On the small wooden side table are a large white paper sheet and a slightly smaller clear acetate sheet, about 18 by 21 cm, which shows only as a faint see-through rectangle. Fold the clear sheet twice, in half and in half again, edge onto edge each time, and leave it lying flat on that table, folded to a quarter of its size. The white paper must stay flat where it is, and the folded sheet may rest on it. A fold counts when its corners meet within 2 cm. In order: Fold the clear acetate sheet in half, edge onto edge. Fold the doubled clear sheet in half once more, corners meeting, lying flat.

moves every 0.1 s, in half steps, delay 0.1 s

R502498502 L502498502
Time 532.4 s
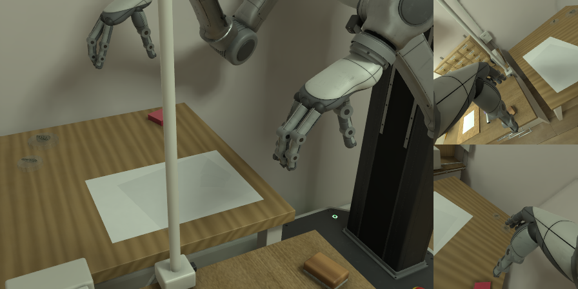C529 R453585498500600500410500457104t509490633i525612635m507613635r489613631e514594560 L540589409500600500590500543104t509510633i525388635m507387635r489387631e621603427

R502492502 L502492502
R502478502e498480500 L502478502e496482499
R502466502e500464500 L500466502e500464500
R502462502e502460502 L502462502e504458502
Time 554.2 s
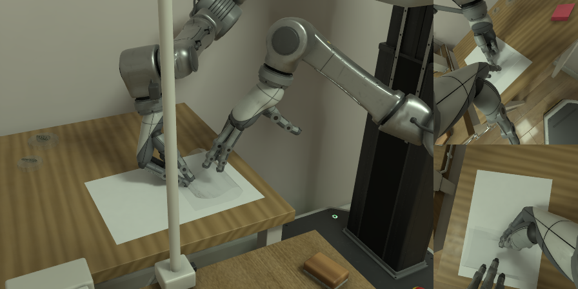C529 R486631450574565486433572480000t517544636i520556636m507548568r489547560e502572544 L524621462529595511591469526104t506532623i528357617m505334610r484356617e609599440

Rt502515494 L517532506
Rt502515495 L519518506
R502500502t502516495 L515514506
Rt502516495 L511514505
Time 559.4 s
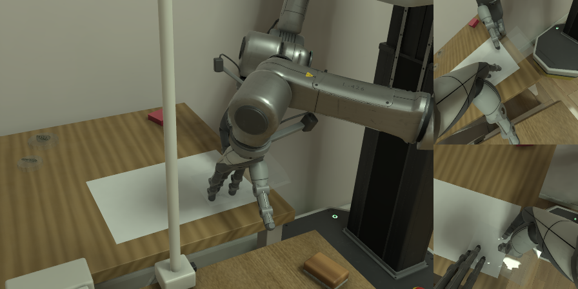C529 R510628462497565424471572563010t516532635i516570637m507547579r489543570e548601562 L517629419515595474541470414104t506532623i528357617m505334610r485355617e603571397

R500476546512506514500
R498476544514504514500i500497499 L502502502
R499478520512492520500i500499500
R501478492509480523500
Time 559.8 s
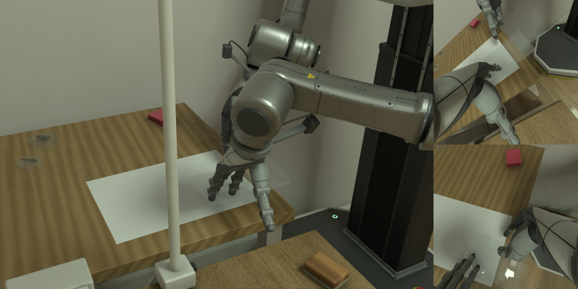C529 R510623471488571431467563570016t515529634i516573635m507547580r489544571e548601564 L517629419514596474542471414104t506532623i528356617m505334609r484355617e603571397

R503480480509474525500
R505482480509472525500e456488494
R508484481509472525500e456488496
R512486481509472523500e462488495
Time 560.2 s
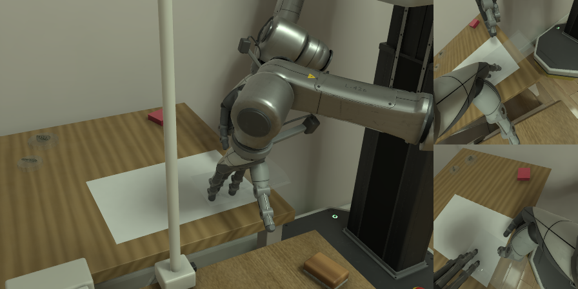C529 R510620468486573433447552568015t515529634i516573635m507547580r489544571e541600564 L517629419514596474542471414104t506532623i528356617m505334609r485355617e603571397

R514486482509472523500e467488494
R516486482509470523500e467486494
R518488484511470524500e469486492
R520490484511472524500e469486490
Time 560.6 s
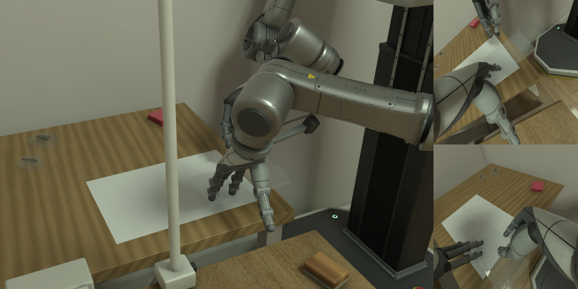C529 R513617463487576436424533556015t515529634i516573635m507547580r489544571e534597563 L517629419514596474542471414104t506532623i528356617m505334609r484355617e603571397

R522490485509474523500
R524490485509472525500
R526490485511472526500
R526492485511474526500
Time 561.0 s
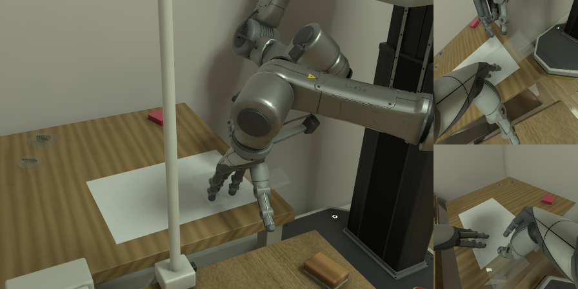C529 R518615460485578440409513540015t515529634i516573635m507547580r489544571e528594561 L517629419514596474542471414104t506532623i528356617m505334609r484355617e603571397

R528492487511474526500e474484483
R530494490509476527500e474484483
R528496489509476527500
R528496489509476527500
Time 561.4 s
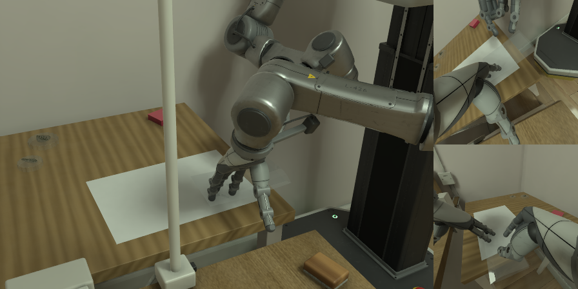C529 R523614457480580443403492522015t515529634i516573635m507547580r489544571e523591557 L517629419514596474542471414104t506532623i528356617m505334609r485355617e603571397

R529498492508478529500
R531500494508480531500e500496488
R531502498508480531500e516508500
R530504500506480531500e525516511
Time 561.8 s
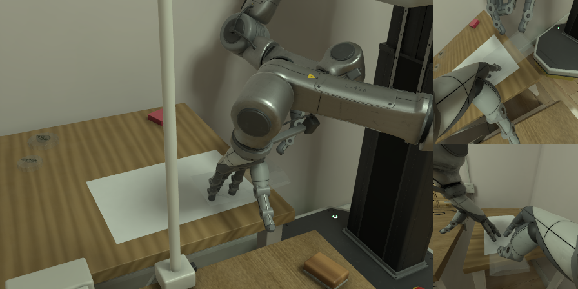C529 R529614454471578445405469505015t515529634i516573635m507547580r489544571e521589553 L517629419514596474542471414104t506532623i528356617m505334609r485355617e603571397

R530508502504482533500e523514511
R528510504504484535500e523514511
R526512505502484534500e513508508
R525516507500486534500e511508509
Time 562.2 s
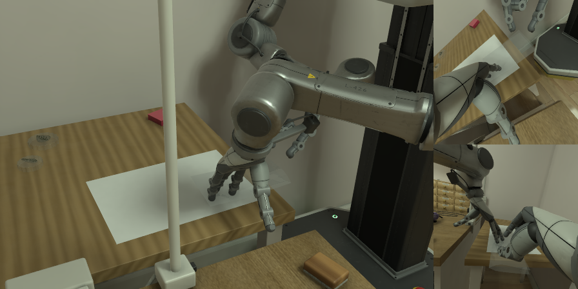C529 R535615454460572444416447491015t515529634i516573635m507547580r489544571e526593555 L517629419514596474542471414104t506532623i528356617m505334609r484355617e603571397

R523520511499486536500e514510514
R522522515497488536500e513508512
R518526518495490536500e516510516
R516528520495490536500e516510514
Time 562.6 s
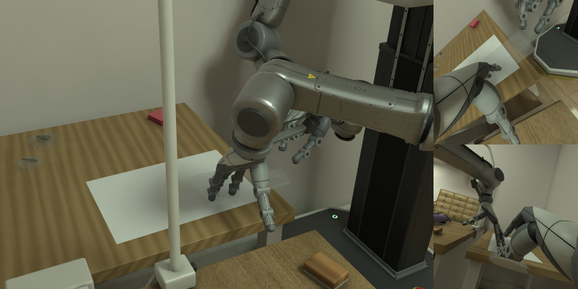C529 R540618456448560439435426484015t515529634i516573635m507547580r489544571e529594557 L517629419514596474542471414104t506532623i528356617m505334609r484355617e603571397

R515534524493492537500e517510512
R511536524491492537500e525510511
R509540525490494535500e531512512
R507542527490496535500e535514509
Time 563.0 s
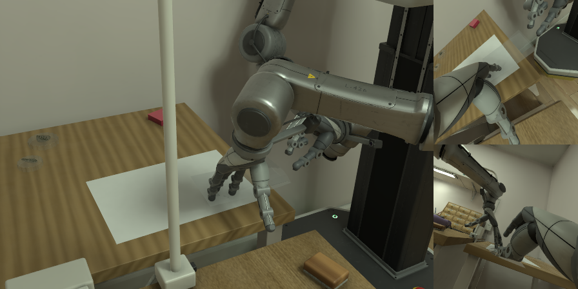C529 R542625460437540433459410485015t515529634i516573635m507547580r489544571e534597560 L517629419514596474542471414104t506532623i528356617m505334609r484355617e603571397

R503538525490496529500e532512502
R500530518493498521500e527508497
R500516512497498512500e516504498
hold
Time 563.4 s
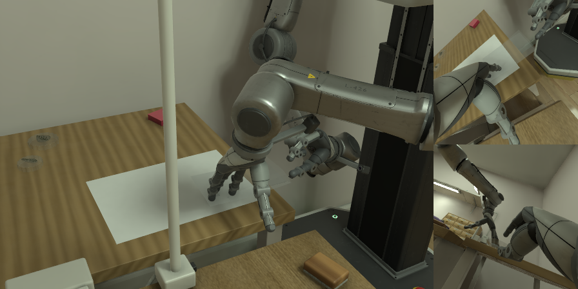C529 R543631464433522429478403490015t515529634i516573635m507547580r489544571e541599561 L517629419514596474542471414104t506532623i528356617m505334609r484355617e603571397

R500500502500500500500
hold
hold
R493494491500502500500 L499496504
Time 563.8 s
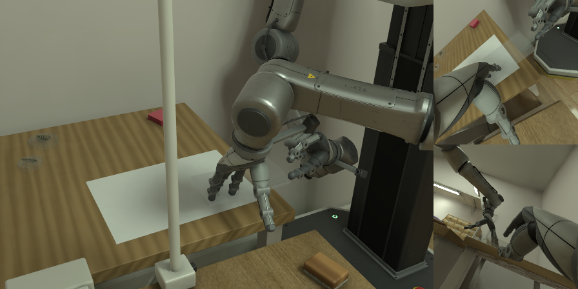C529 R543633465432519429482402491015t515529634i516573635m507547580r489544571e542599561 L517629419514596474542471414104t506532623i528356617m505334609r484355617e603571397

R486492482 L499490508
R483490476500502500500 L499484508
R485490476500502500500 L502478502498502500500
R485492476500504500500 L509474493496512498500
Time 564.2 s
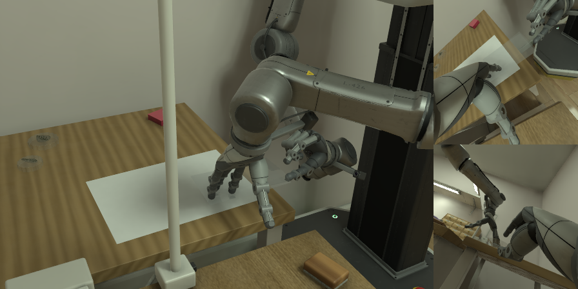C529 R540632461431519430482402491015t515529634i516573635m507547580r489544571e541599559 L517627419515595473541469414104t506532623i528357617m505334610r484356617e602571397

R485496476 L520476486492522497500
R485500476500502500500 L534486484492522497500
R485502476498504500500 L542498485494518497500
R486504480 L531510492
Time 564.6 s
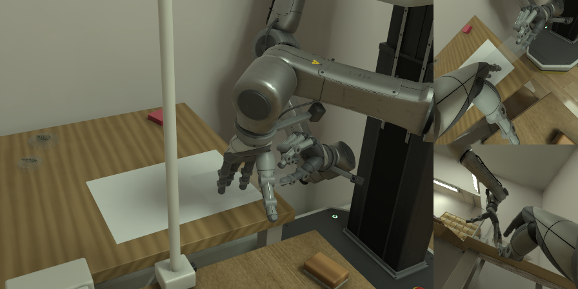C529 R537631456430519431482402491015t515529634i516573635m507547580r489544571e542598554 L521623416512594468530465411104t506532623i528357617m505334610r484356617e604567394

R492504487 L512520498
R495502495 L502520498
L500516498
hold
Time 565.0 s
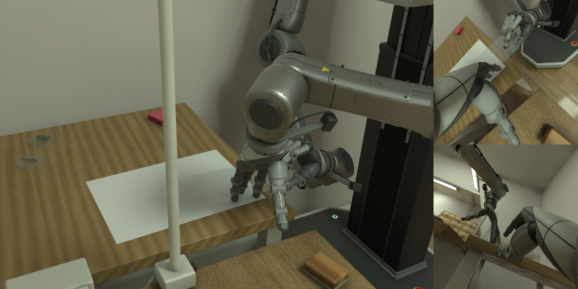C529 R535632452429519432482402492015t515529634i516573635m507547580r489544571e544598550 L525626415512593466526464410104t506532623i528357617m505334610r484356617e607567393

L504504501
hold
hold
Ri500499500
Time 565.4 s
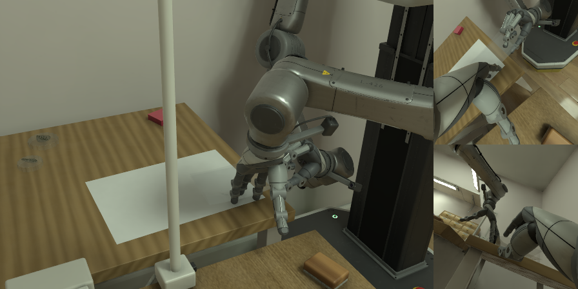C529 R535632452429519432481402492015t515529634i516573635m507547580r489544571e544598550 L525628414511594467526466410104t506532623i528357617m505333608r484355617e607567393

Rt500504500i500495500
hold
Ri500495500
Rt500503500i500495500
Rt500503500i500495500
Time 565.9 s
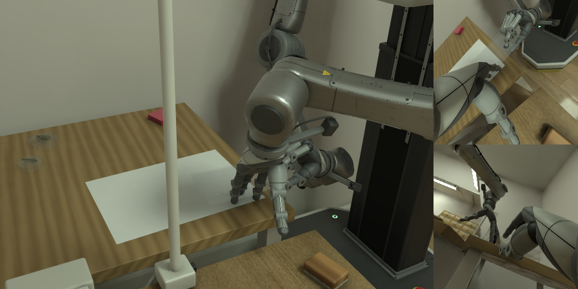C529 R535632452429519432481402492010t516532634i516568635m507547580r489544571e544598550 L525628414511594467527466410104t506532623i528357617m505333608r484355617e608567393

Ri501495500
Rt501503500i501495500
Rt501503500i501495500
Rt500503500i500495500
